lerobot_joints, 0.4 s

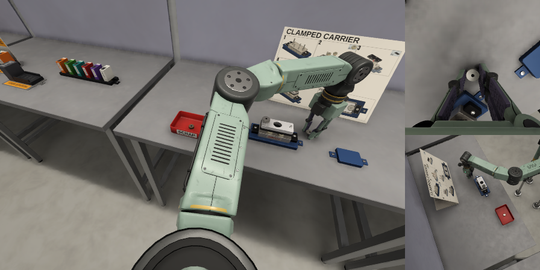R joints 13 104 97 69 74 88 -9, 653 -461 21, 0 0 -100, -95 -31 0, 26. Torso joints 619. Camera 235 -8 498, 68 -7 -73, -11 -99 0
{"j1.pos": 12.7, "j2.pos": 103.8, "j3.pos": 97.3, "j4.pos": 68.8, "j5.pos": 74.4, "j6.pos": 88.2, "j7.pos": -8.5, "grip.pos": 21, "t1.pos": 618.6}

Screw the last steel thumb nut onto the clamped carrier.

{"j1.pos": 11.9, "j2.pos": 108.2, "j3.pos": 97.6, "j4.pos": 68.9, "j5.pos": 70.3, "j6.pos": 89.6, "j7.pos": -18.5, "grip.pos": 1, "t1.pos": 617.2}
